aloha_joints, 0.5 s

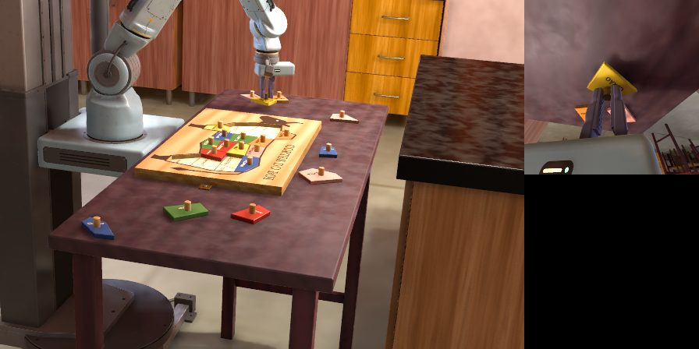R joints -7 28 36 121 -39 45 -72, 406 237 46, 0 -1 -100, -86 -50 0, 11. Torso joints 466. Base. Camera 846 -1803 575, -20 92 -35, 97 23 5
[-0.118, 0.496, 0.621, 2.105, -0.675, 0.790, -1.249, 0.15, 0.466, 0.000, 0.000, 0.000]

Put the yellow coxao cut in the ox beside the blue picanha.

[0.104, 0.338, 0.660, 2.156, -0.547, 0.861, -1.414, 0.12, 0.466, 0.000, 0.000, 0.000]
